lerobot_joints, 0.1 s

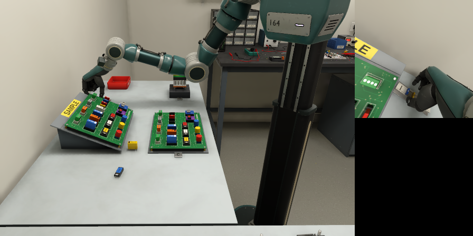R joints 9 27 32 86 7 -73 18, 465 -568 58, 0 1 -100, 65 -76 -1, 19, tips 15 24 125, 15 72 126, 6 43 74, -10 41 66, -21 39 60. Torso joints 826. Base. Camera 876 419 456, -59 -68 -44, -76 65 1
{"j1.pos": 9.1, "j2.pos": 26.7, "j3.pos": 32.0, "j4.pos": 86.3, "j5.pos": 7.0, "j6.pos": -73.1, "j7.pos": 17.7, "grip.pos": 20, "thumb_x.pos": 14.6, "thumb_y.pos": 23.6, "thumb_z.pos": 124.7, "index_x.pos": 14.8, "index_y.pos": 72.2, "index_z.pos": 126.2, "middle_x.pos": 6.2, "middle_y.pos": 43.5, "middle_z.pos": 74.4, "ring_x.pos": -9.9, "ring_y.pos": 40.5, "ring_z.pos": 66.5, "little_x.pos": -21.2, "little_y.pos": 39.4, "little_z.pos": 59.8, "t1.pos": 826.1, "forward.pos": 0.0, "left.pos": 0.0, "turn_left.pos": 0.0}

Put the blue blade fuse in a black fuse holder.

{"j1.pos": 10.2, "j2.pos": 26.3, "j3.pos": 31.4, "j4.pos": 83.7, "j5.pos": 4.5, "j6.pos": -71.2, "j7.pos": 19.5, "grip.pos": 20, "thumb_x.pos": 14.5, "thumb_y.pos": 23.6, "thumb_z.pos": 124.8, "index_x.pos": 15.4, "index_y.pos": 72.3, "index_z.pos": 126.2, "middle_x.pos": 6.1, "middle_y.pos": 43.5, "middle_z.pos": 74.5, "ring_x.pos": -9.9, "ring_y.pos": 40.6, "ring_z.pos": 66.0, "little_x.pos": -20.9, "little_y.pos": 39.4, "little_z.pos": 60.0, "t1.pos": 826.1, "forward.pos": -0.2, "left.pos": 0.0, "turn_left.pos": 0.0}
